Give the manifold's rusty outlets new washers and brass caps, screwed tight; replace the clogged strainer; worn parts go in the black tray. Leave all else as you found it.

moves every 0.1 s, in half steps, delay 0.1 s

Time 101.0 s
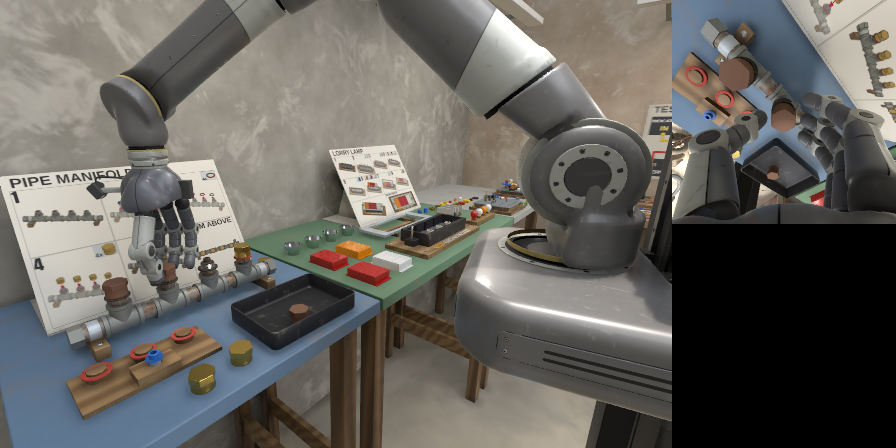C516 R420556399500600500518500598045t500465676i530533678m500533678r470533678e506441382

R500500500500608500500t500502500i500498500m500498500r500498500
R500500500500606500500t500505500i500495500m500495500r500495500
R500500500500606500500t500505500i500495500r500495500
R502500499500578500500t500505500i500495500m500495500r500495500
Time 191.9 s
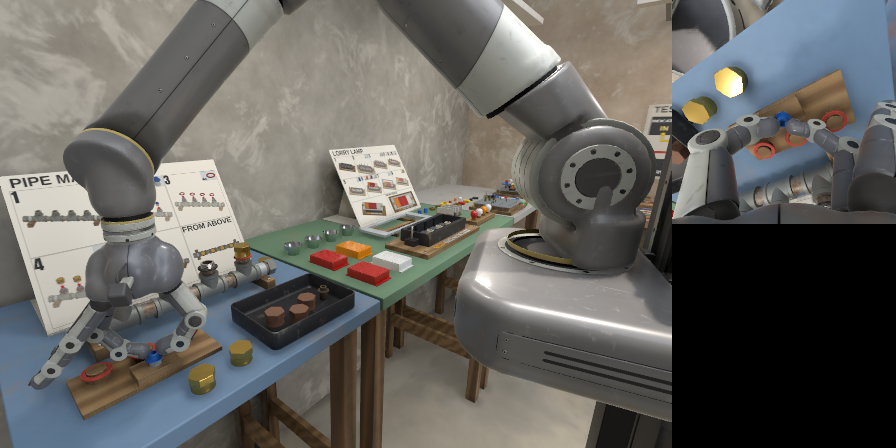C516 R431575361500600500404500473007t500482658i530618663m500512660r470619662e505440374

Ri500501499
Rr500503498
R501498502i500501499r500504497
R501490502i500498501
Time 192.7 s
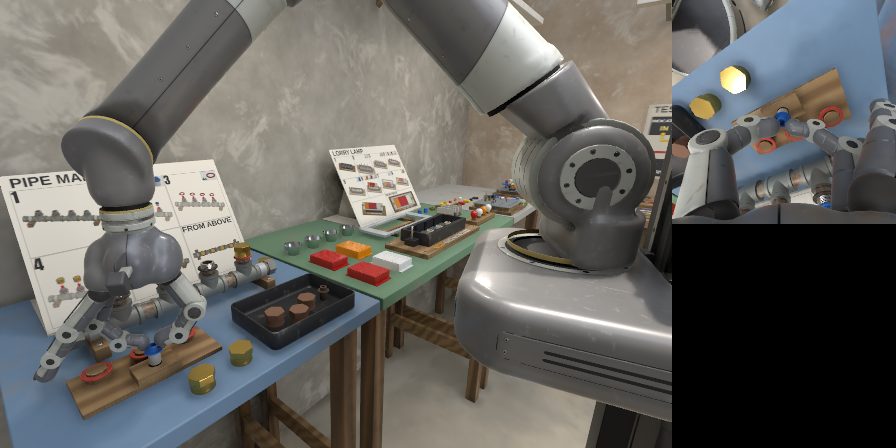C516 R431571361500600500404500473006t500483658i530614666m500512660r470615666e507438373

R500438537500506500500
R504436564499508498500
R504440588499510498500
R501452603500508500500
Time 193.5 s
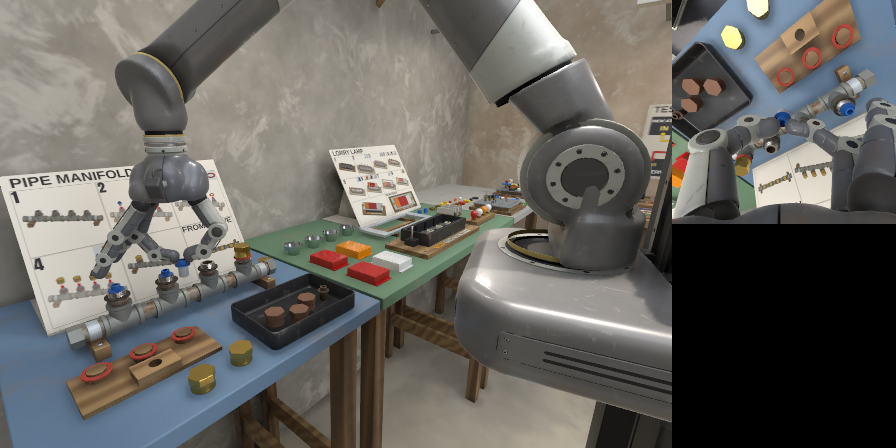C516 R433549396500600500401500484006t500483658i530611668m500512660r470615666e519432385

R505498589502510499500
R502510561502510499500
R501518534500506500500
R501514513500504500500
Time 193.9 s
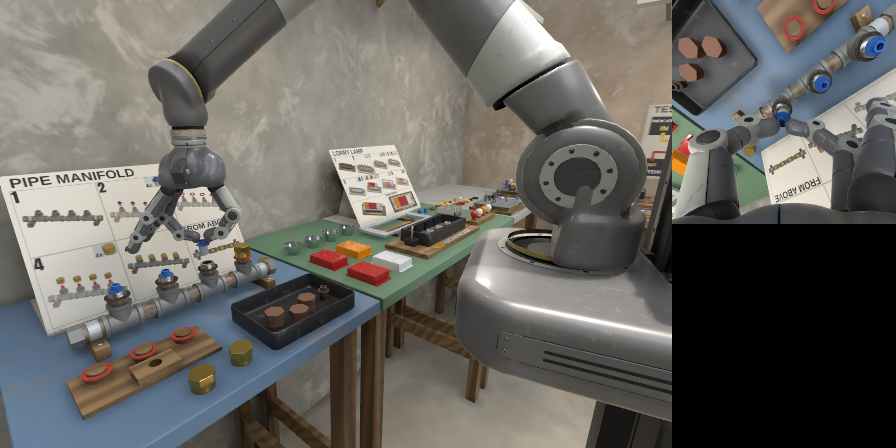C516 R433550413500600500400500490006t500483658i530611668m500512660r470615666e518435390

hold
R500500500
hold
R500502500
R500510500
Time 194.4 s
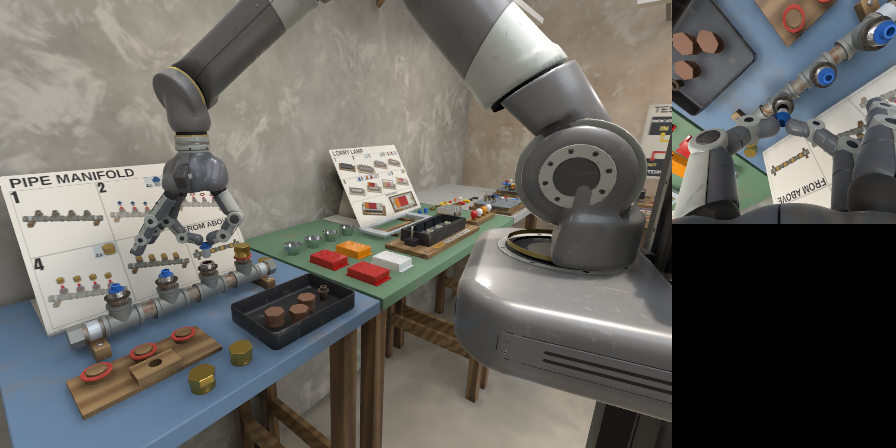C516 R433551414500600500400500492006t500483658i530611668m500512660r470615666e517435390

R499518498
R499522498
R500522500
R500522500
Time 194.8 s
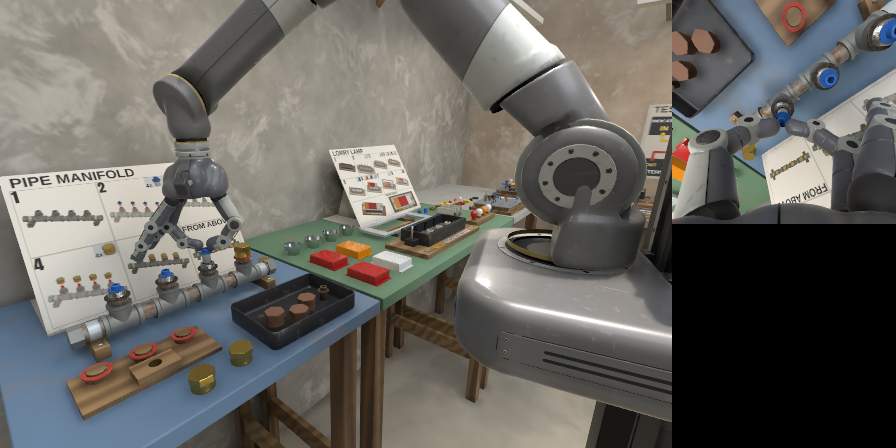C516 R433554414500600500400500492006t500483658i530611668m500512660r470615666e516436391

R500520500m500498499r500501499
R500514500t500501500m500499500
Rt500499500m500501500r500501500
Rt500497500m500502500
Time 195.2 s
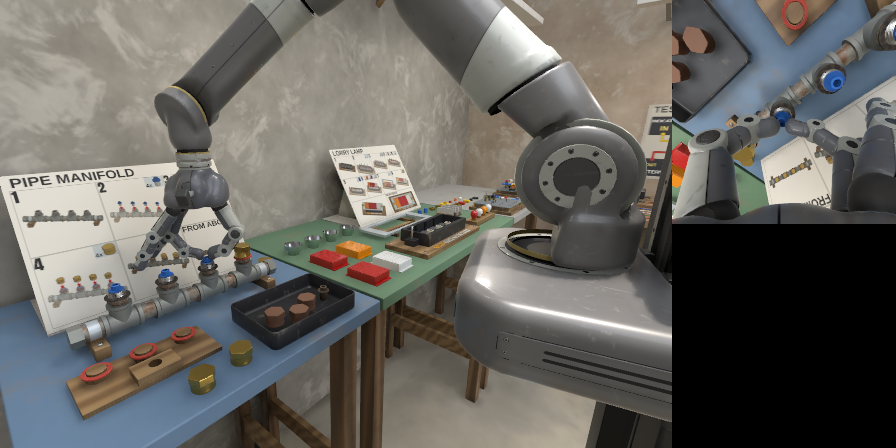C516 R433559414500600500400500492006t500483658i530611668m500512660r470613667e514438392

Rt500496500m500504500
Rt500490500i500505496m500511500r500505496
Rt500486501i500509493m500516500r500507494
Ri500511492m500514500r500508494
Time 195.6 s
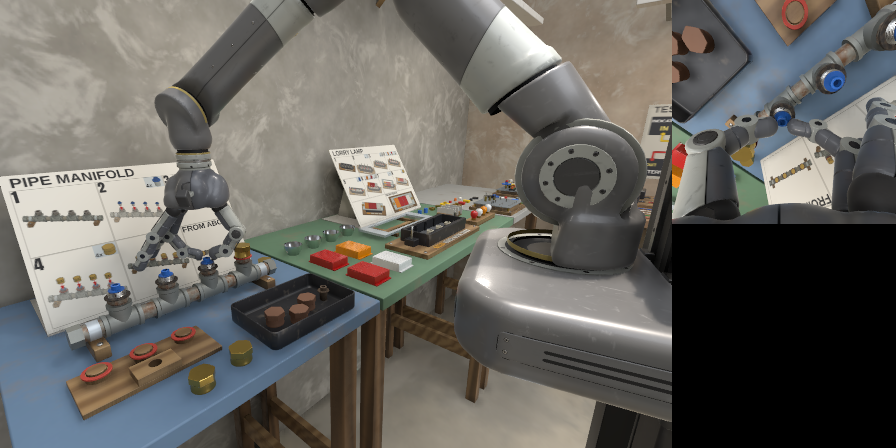C516 R433558414500600500400500492018t500477658i530613666m500518660r470616664e514438392

Ri500509493r500506495
Rt500497500r500504496
Ri500503497r500502498
hold
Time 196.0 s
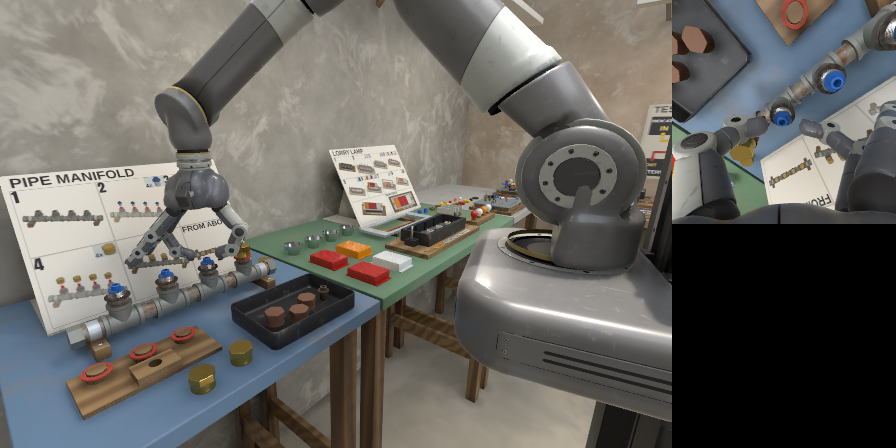C516 R433558414500600500400500492039t500468658i530624658m500530660r470623658e514438392

hold
Ri500504497
Ri500503497
Ri500503497
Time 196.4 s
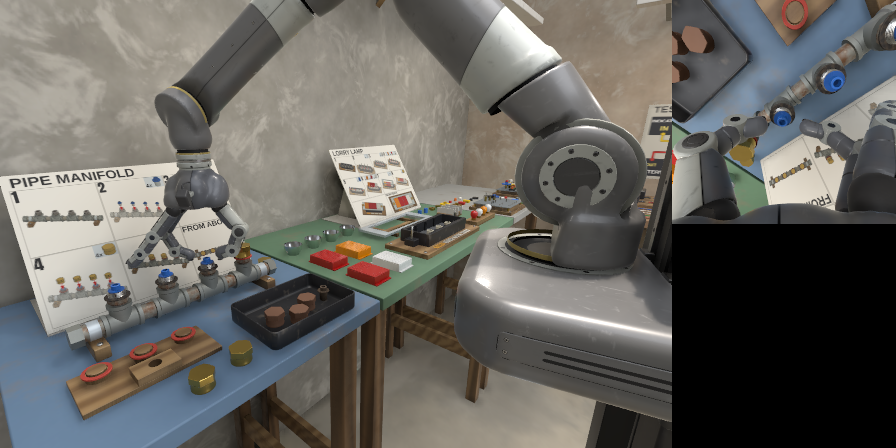C516 R433558414500600500400500492039t500467658i530623659m500530660r470624657e514438392

hold
hold
R500508500
R502518499
R503524501
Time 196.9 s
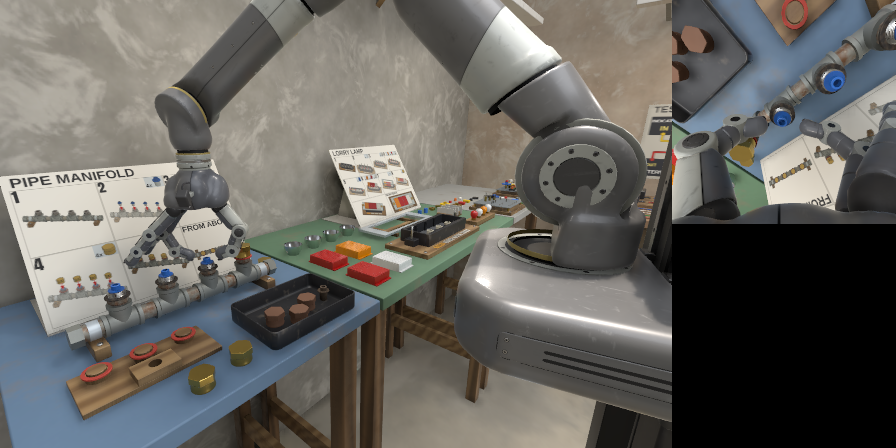C516 R433560414500600500400500492039t500468658i530624657m500530660r470624657e514438392

R501520502
R500512500
hold
hold
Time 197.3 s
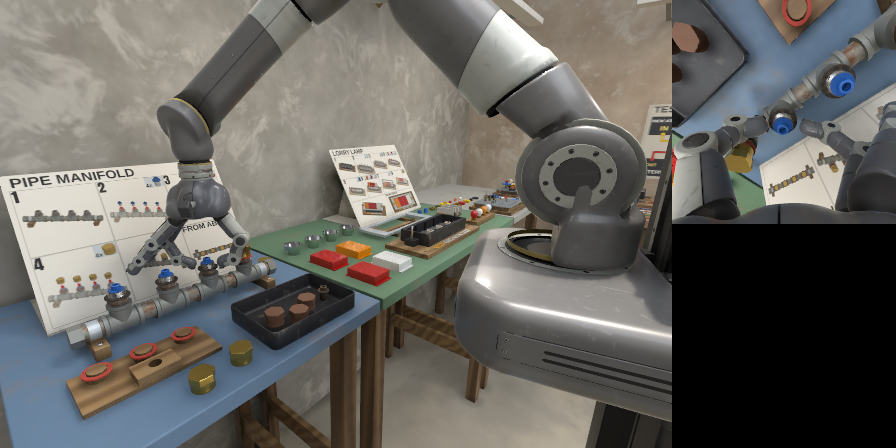C516 R433563414500600500400500492039t500468658i530624657m500530660r470624657e513439393

Rt500505500m500496500
Rt500506500m500495500
Rm500495500
Rt500504500m500495500
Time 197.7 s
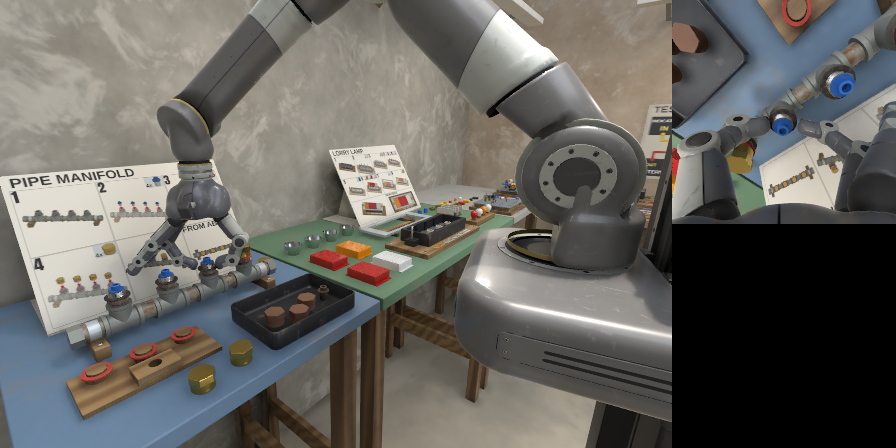C516 R433563414500600500400500492032t500471658i530624657m500526660r470624657e513439393

Rt500498500m500495500
Rt500499499m500498499
Ri500495504r500495504
R500500500t500503498i500493506m500498499r500493506
R500496500t500503499i500493506
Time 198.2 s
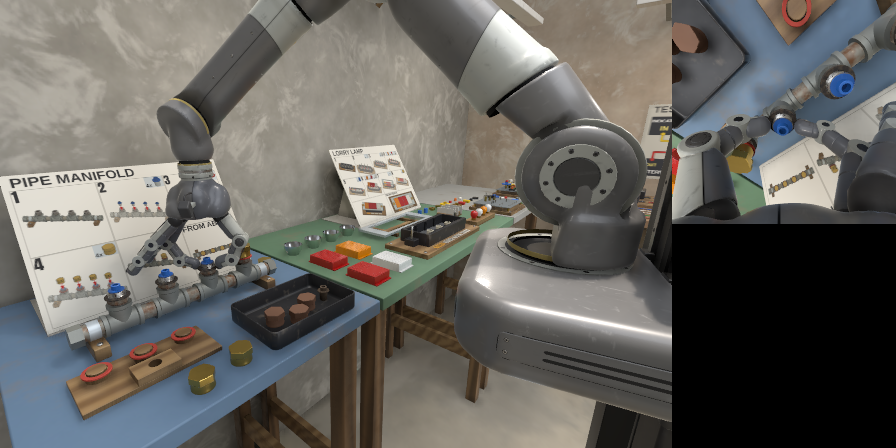C516 R433563414500600500400500492029t500471658i530622659m500523660r470622659e513439393

R500492500i500494505r500494505
R500490500t500502500i500495504r500495504
R500484500
R500478500i500497502r500497502
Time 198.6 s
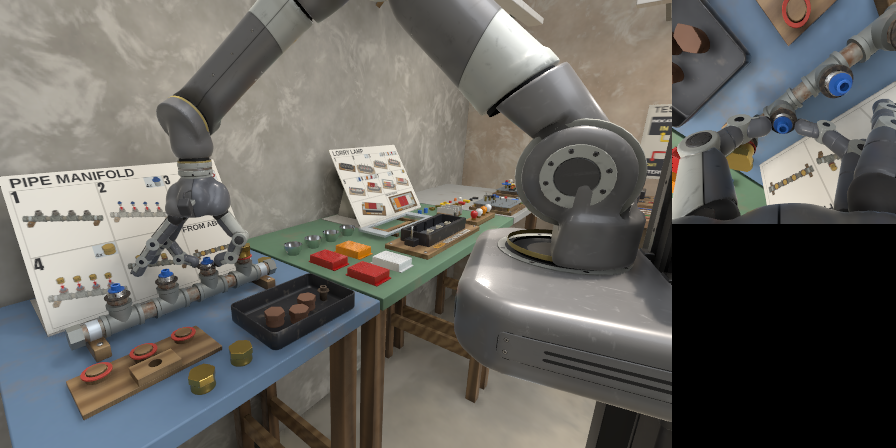C516 R433561414500600500400500492029t500472658i530615665m500524660r470615665e514438392

R500476500
R501478502
R501486502
R500496500
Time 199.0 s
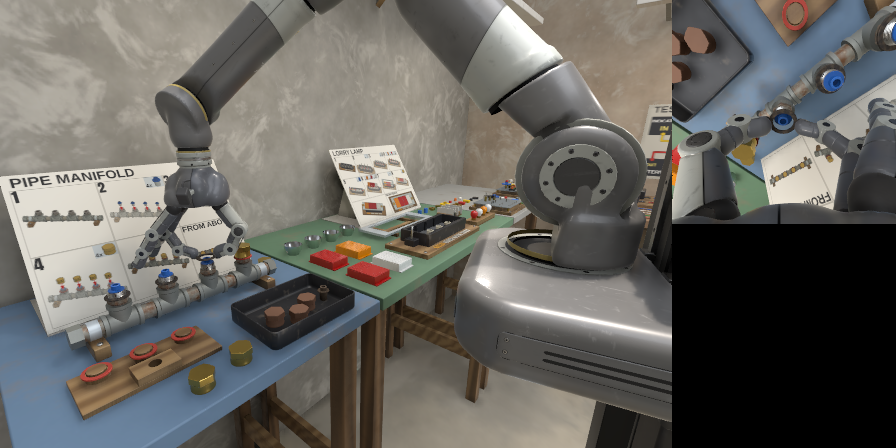C516 R433557414500600500400500492029t500472658i530613666m500524660r470613666e515437391

hold
hold
R508488498500492500500
R520476498500482500500
